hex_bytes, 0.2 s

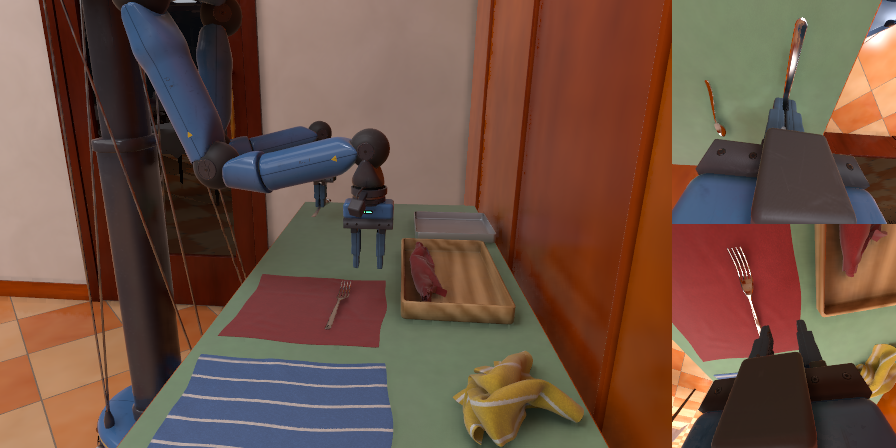R 61 354 912, 0 100 0, 99 0 -13, 36. L -53 392 1532, -1 100 1, -98 -1 22, 6. Base. Camera 468, 0 29 96, 100 1 0

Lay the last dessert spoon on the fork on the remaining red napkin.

8008008008008008009E8A1D73A7EA8048047E5F4E800800800
